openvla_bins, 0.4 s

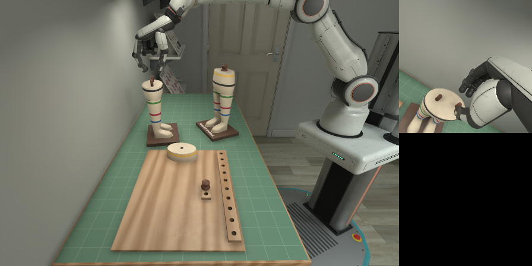R -193 -265 819, -7 87 50, -100 -6 -4, 33, tips 22 39 176, 34 94 178, 9 94 177, -14 57 94, -30 56 85. Base. Camera 492, 1 -87 -50

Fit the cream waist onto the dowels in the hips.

138 158 93 129 82 99 157 128 110 128 128 146 128 128 146 128 128 128 128 128 128 128 128 128 128
